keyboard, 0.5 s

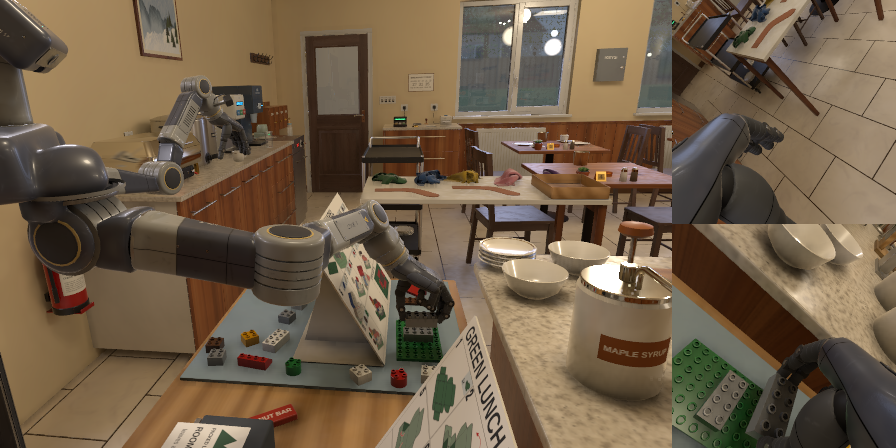R 164 452 838, -1 100 0, 100 1 -4, 57, tips 15 10 124, 24 83 125, 7 83 125, -10 43 56, -22 42 51. L -337 191 1472, 0 100 0, -55 0 -83, 96, tips 15 12 123, 21 -106 124, 4 -106 125, -13 -107 122, -28 -104 102. Base. Camera 548, -1 29 96, 100 3 0

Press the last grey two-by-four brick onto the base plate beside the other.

R> a1 f28 w6 e4 x15
